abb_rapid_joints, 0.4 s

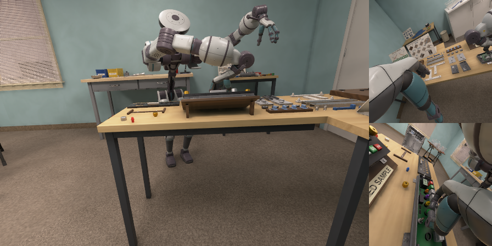R joints 133 -2 -111 68 -61 115 18, 694 102 791, -10 -7 -99, -64 -76 12, 0, tips 25 45 133, 28 69 136, 9 56 78. L joints 86 114 -28 115 107 -68 13, 520 573 1119, 0 0 -100, -100 0 0, 119, tips 22 14 152, 30 -130 154, 6 -130 154. Torso joints 269. Base. Camera 1592 -393 969, -91 27 -31, 30 95 -5
T_ROB_R: MoveAbsJ [133.1,-2.4,-110.6,68.1,-61.5,114.9,17.8], vmax, fine, tool0;
T_ROB_R: g_MoveTo 0.0;
T_ROB_R: Set_thumb [24.7,44.5,132.9];
T_ROB_R: Set_index [28.2,68.7,136.1];
T_ROB_R: Set_middle [8.7,56.2,78.2];
T_ROB_L: MoveAbsJ [86.3,114.4,-28.1,115.0,107.1,-67.9,13.1], vmax, fine, tool0;
T_ROB_L: g_MoveTo 119.0;
T_ROB_L: Set_thumb [21.5,13.6,151.9];
T_ROB_L: Set_index [29.9,-129.6,153.6];
T_ROB_L: Set_middle [5.8,-130.1,154.5];
Set_torso [269.2];
Set_base [0.0,0.0,0.0];

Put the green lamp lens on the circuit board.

T_ROB_R: MoveAbsJ [133.2,-2.4,-110.5,68.1,-61.4,115.0,17.9], vmax, fine, tool0;
T_ROB_R: Set_thumb [26.0,51.2,129.4];
T_ROB_R: Set_index [28.4,62.6,132.4];
T_ROB_R: Set_middle [8.8,56.2,78.1];
Set_base [0.1,0.1,0.0];
